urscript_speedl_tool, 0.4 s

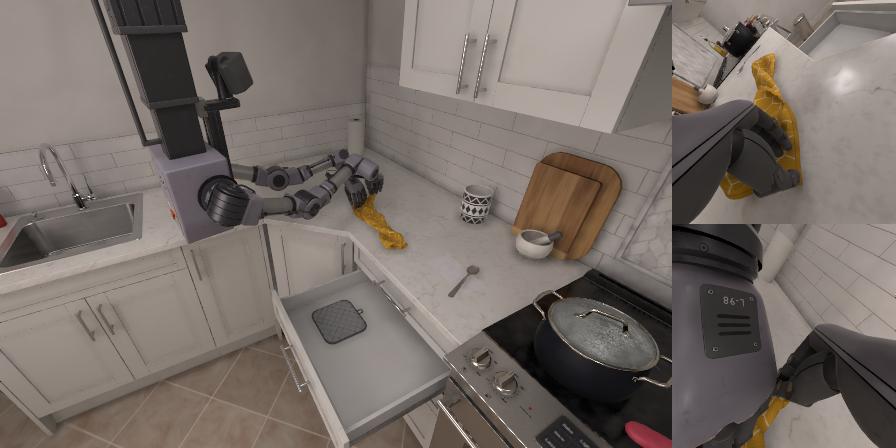R 150 690 1375, 6 98 19, 30 -20 93, 0, tips 14 40 125, 20 48 125, 5 49 127, -11 47 122, -28 48 109. L 67 741 1345, 12 99 7, -51 0 86, 25, tips 15 -27 125, 22 -67 125, 5 -67 125, -13 -68 122, -33 -69 109. Base. Camera 1052, -1 53 85, 100 3 0

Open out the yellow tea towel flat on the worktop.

speedl(in_tool([0.000, 0.000, 0.000, 0.00, 0.00, 0.00]), a=5) # right
rq_move(255) # right
set_thumb([0.000, 0.000, 0.000]) # right
set_index([0.000, 0.000, 0.000]) # right
set_middle([0.000, 0.000, 0.000]) # right
set_ring([0.000, 0.000, 0.000]) # right
set_little([0.000, 0.000, 0.000]) # right
speedl(in_tool([0.000, -0.001, 0.006, 0.00, 0.00, 0.00]), a=5) # left
rq_move(187) # left
set_thumb([0.000, 0.000, 0.000]) # left
set_index([0.000, 0.000, 0.000]) # left
set_middle([0.000, 0.000, 0.000]) # left
set_ring([0.000, 0.000, 0.000]) # left
set_little([0.000, 0.000, 0.000]) # left
set_base([0.000, 0.000, 0.000])
